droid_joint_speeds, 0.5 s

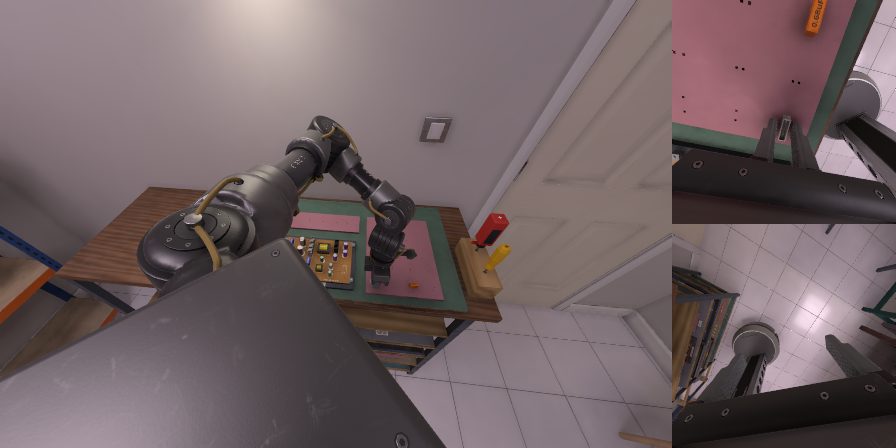R joints -26 136 25 109 -66 34 137, 451 -444 385, 0 0 -100, 0 -100 0, 110. L joints 83 41 -117 114 -63 -17 -62, 418 288 34, 0 0 -100, -67 -75 0, 20. Torso joints 843. Base. Head 54 47. Camera 97 65 689, 40 56 -73, 81 -59 0

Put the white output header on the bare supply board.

[0.00, 0.00, 0.00, 0.00, 0.00, 0.00, 0.00, 0.00, 0.05, 0.02, 0.01, 0.06, -0.04, 0.03, 0.06, 1.00, 0.000, 0.000, 0.000, 0.000, 0.00, 0.00]
